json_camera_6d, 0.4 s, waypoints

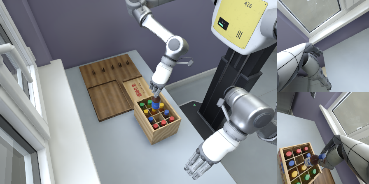R 88 4 891, -16 57 81, -49 66 -57, 9, tips 16 33 134, 18 67 136, 7 48 67, -12 46 60. L 214 225 640, 0 65 76, 81 -44 38, 104, tips 9 10 133, 25 -112 135, 7 -113 135, -11 -113 131. Base. Camera 964, 0 -65 -76
{"right": {"position": [0.088, 0.004, 0.891], "rotation": [0.855, 0.486, -0.179, -0.494, 0.661, -0.566], "gripper": 0.009, "thumb": [0.016, 0.033, 0.134], "index": [0.018, 0.067, 0.136], "middle": [0.007, 0.048, 0.067], "ring": [-0.012, 0.046, 0.060]}, "left": {"position": [0.214, 0.225, 0.640], "rotation": [-0.584, -0.620, 0.523, 0.811, -0.443, 0.381], "gripper": 0.104, "thumb": [0.009, 0.010, 0.133], "index": [0.025, -0.112, 0.135], "middle": [0.007, -0.113, 0.135], "ring": [-0.011, -0.113, 0.131]}, "base": [0.000, 0.000, 0.000]}

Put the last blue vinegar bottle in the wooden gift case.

{"right": {"position": [0.111, 0.025, 0.880], "rotation": [0.867, 0.470, -0.164, -0.472, 0.671, -0.572], "gripper": 0.000, "thumb": [0.017, 0.050, 0.128], "index": [0.020, 0.049, 0.129], "middle": [0.007, 0.048, 0.068], "ring": [-0.012, 0.046, 0.060]}, "left": {"position": [0.214, 0.225, 0.640], "rotation": [-0.584, -0.620, 0.524, 0.812, -0.443, 0.381], "gripper": 0.104, "thumb": [0.009, 0.010, 0.133], "index": [0.025, -0.112, 0.135], "middle": [0.007, -0.113, 0.135], "ring": [-0.011, -0.113, 0.131]}, "base": [0.000, 0.000, 0.000]}
